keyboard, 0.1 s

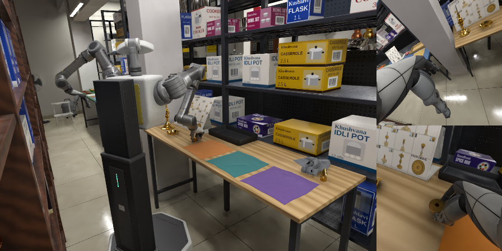R 13 577 1610, -25 91 33, 80 1 59, 8, tips 16 37 134, 16 75 135, 7 48 71, -11 45 63. L -812 327 1746, 0 100 0, -55 0 -84, 104, tips 9 10 133, 25 -112 135, 7 -113 135, -11 -113 131. Base. Camera 597, -2 28 96, 100 6 0

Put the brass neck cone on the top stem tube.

R> r2 w1 x8
